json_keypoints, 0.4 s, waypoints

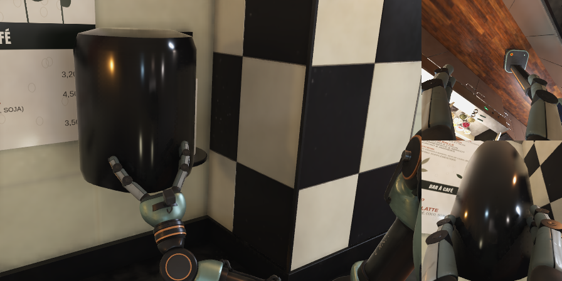R 560 -440 1329, 42 -56 72, -86 -49 12, 126, tips 0 -75 146, 12 74 147, -12 72 147. L 323 499 1450, 0 0 -100, 0 -100 0, 126, tips 0 75 145, 12 -74 147, -12 -74 147. Camera 301 339 1606, 16 -95 -28, -98 -18 4
{"right": {"points": [509.9, -373.2, 1242.7, 622.9, -404.1, 1320.3, 496.9, -476.0, 1337.5], "thumb": [0.0, -74.8, 145.7], "index": [11.5, 73.7, 146.7], "middle": [-11.5, 71.9, 147.5]}, "left": {"points": [323.1, 499.0, 1570.0, 322.9, 425.7, 1450.1, 322.9, 571.8, 1449.8], "thumb": [0.0, 75.1, 145.4], "index": [11.5, -74.1, 146.5], "middle": [-11.5, -74.1, 146.5]}}

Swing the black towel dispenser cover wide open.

{"right": {"points": [437.0, -456.3, 1236.5, 549.4, -448.9, 1320.3, 452.9, -557.9, 1332.2], "thumb": [0.0, -73.7, 145.8], "index": [11.5, 73.6, 146.8], "middle": [-11.5, 70.8, 147.6]}, "left": {"points": [324.3, 498.4, 1569.7, 324.2, 425.4, 1449.7, 324.1, 571.5, 1449.7]}}
